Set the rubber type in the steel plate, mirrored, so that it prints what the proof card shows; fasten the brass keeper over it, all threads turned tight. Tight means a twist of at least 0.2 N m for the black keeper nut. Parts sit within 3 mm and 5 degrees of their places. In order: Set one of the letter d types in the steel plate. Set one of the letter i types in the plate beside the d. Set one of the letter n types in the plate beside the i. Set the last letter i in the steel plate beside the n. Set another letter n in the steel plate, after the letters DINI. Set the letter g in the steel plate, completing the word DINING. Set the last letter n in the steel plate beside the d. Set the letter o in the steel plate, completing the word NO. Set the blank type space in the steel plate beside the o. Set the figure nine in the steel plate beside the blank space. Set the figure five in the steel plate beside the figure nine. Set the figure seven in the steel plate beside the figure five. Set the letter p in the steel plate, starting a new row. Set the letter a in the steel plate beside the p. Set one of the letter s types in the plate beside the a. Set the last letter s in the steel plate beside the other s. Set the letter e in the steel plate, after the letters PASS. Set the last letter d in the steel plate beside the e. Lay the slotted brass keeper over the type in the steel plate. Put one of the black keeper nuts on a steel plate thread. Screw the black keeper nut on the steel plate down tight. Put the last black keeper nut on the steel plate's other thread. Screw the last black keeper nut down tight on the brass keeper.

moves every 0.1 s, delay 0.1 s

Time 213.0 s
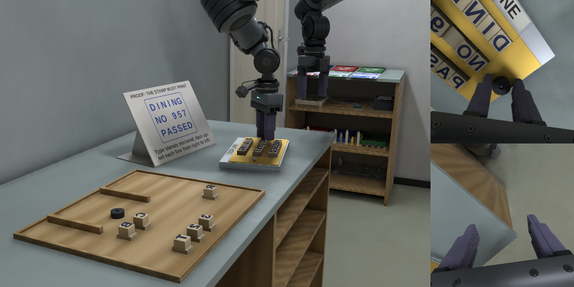C516 R577566627500600500587500549074e631470669 L534585571500600500450500586032e506494507

L500500500500445500500e500500501
L500500500500446500500e501501500
L500500500500446500500e500499501
L500500500500445500500e500501500
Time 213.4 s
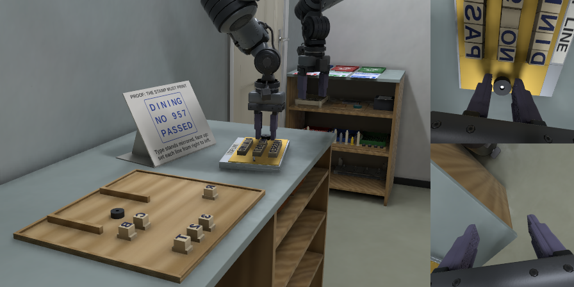C516 R577566627500600500587500549074e631470669 L534585571500600500402500522032e506494507

L500500500500445499500e500500500
L500500500500445499500
L499500501500449500500e506509495
L500501499500468500500
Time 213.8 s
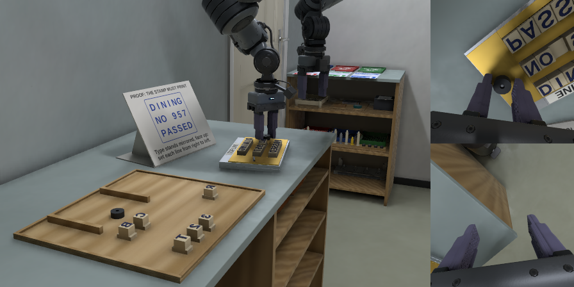C516 R577566627499600500587500549074e632470669 L534585571500600500418500443032e507495506

L500500500500489500500
L500499500
L501499501500500500483
hold
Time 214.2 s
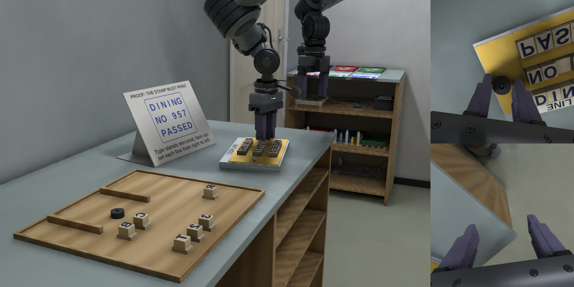C516 R577566627500600500587500549074e631470669 L534585571500600500430500428032e508497505

hold
hold
hold
hold
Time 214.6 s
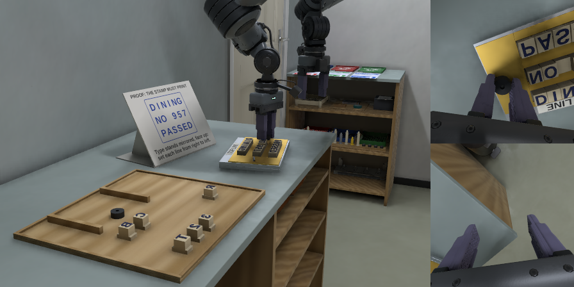C516 R577566627500600500587500549074e631470669 L534585571500600500430500428025e508497506

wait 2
L500500500500523500500
L500500500500546500500
L500500500500554500500
L500500500500555500500e490483510
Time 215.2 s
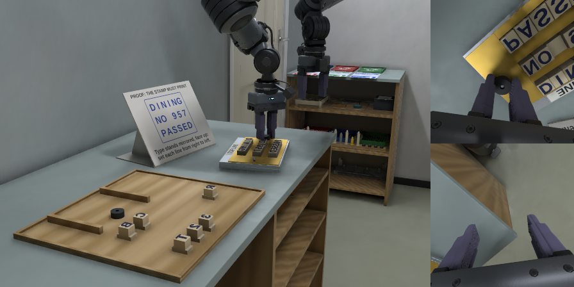C516 R577566627500600500587500549074e631470669 L534585571500600500406500465025e506494507

L500500500500555500500
L500500500500555500500
L500500500500555500500e493482511
L500500500500554500500
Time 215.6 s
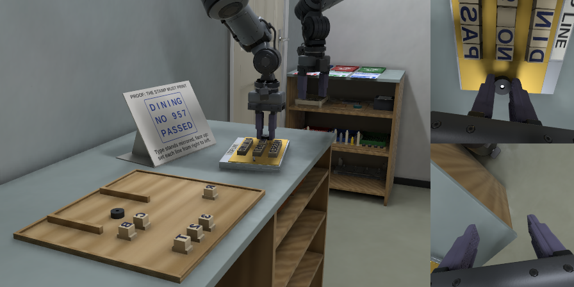C516 R577566627500600500587500549074e632470669 L534585571500600500411500546025e503487511

L500500500500554500500
L499500500500555500500e496481513
L499500500500555500500
L499500500500555500500e498479515
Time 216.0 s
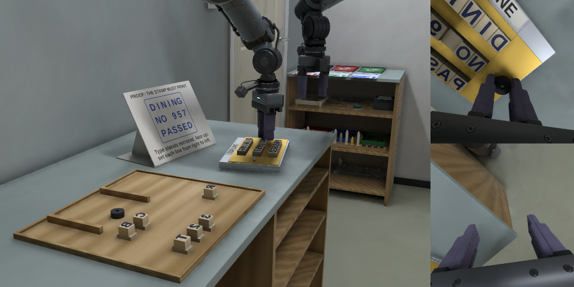C516 R577566627500600500587500549074e631470669 L534585571500600500474500597025e501479517

L499500500501555500500
L499501500501555501500
L499500500500554501500e501488510
L499500500500554500500e501495505
